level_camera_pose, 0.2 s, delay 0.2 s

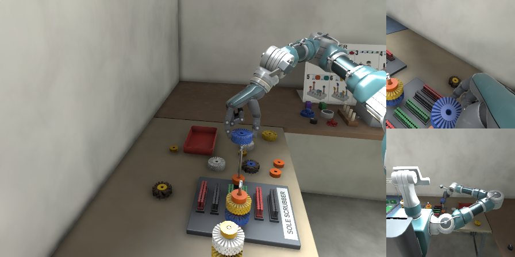R 135 348 658, 2 93 -37, -100 -1 -10, 34, tips 15 13 124, 15 78 126, 6 45 63, -10 43 56, -22 41 51. Base. Camera 538, 0 45 89, 100 -1 0
R534587415502593463400499490034t500500500i500500500m500500500r500500500l500500500 B500500500

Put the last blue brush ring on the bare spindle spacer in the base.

R534589412502593463400499491019t501514498i501486498r500499500
